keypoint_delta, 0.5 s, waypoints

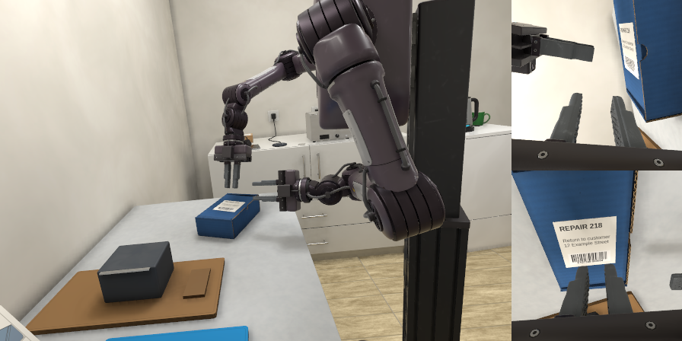R -104 280 918, -14 93 -35, 93 0 -37, 16. L -23 283 840, -92 6 39, -6 96 -29, 30. Base. Camera 1227, -3 26 97, 100 10 0

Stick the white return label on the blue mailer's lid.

R538465549467500513531500488 L500500501 B500500500
